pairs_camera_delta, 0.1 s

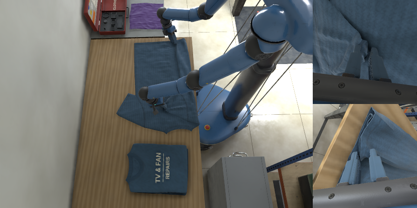R 124 -447 1788, 38 66 65, 60 35 -72, 21. L 44 18 1590, 48 34 81, -88 20 44, 19. Base. Camera 1499, -3 -39 -92

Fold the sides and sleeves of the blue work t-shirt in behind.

R: position x=+0 y=-1 z=-2 rotation rx=+0.1 ry=+0.0 rz=+0.0 grip=+6 | L: position x=+0 y=-1 z=-2 rotation rx=-0.1 ry=+0.1 rz=+0.0 grip=+8 | base forward=+0 left=+0 turn_left=+0.0
